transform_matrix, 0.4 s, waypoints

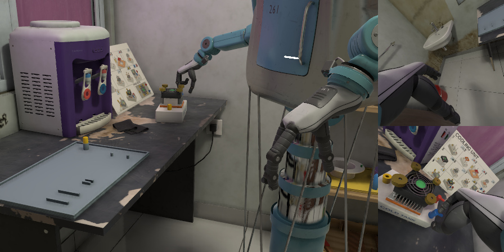R 49 -719 810, 0 0 -100, 71 -70 0, 15, tips 16 25 124, 15 67 125, 7 44 74. L 350 341 921, 0 0 -100, -100 0 0, 96, tips 15 12 123, 21 -106 124, 4 -106 125. Base. Camera 740 742 1163, -42 -86 -31, -90 43 2
right matrix: 0.702 0.712 0.004 0.049 0.712 -0.702 -0.002 -0.719 0.001 0.004 -1.000 0.810; gripper: 0.015; thumb: 0.016 0.025 0.124; index: 0.015 0.067 0.125; middle: 0.007 0.044 0.074
left matrix: 0.000 -1.000 0.000 0.350 -1.000 0.000 -0.001 0.341 0.001 0.000 -1.000 0.921; gripper: 0.096; thumb: 0.015 0.012 0.123; index: 0.021 -0.106 0.124; middle: 0.004 -0.106 0.125
base: 0.000 0.000 0.000

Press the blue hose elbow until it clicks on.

right matrix: 0.702 0.712 -0.002 0.047 0.712 -0.702 0.006 -0.717 0.003 -0.006 -1.000 0.798; gripper: 0.016; index: 0.015 0.069 0.125; middle: 0.007 0.044 0.075
left matrix: 0.000 -1.000 0.000 0.350 -1.000 0.000 0.000 0.340 0.000 0.000 -1.000 0.921
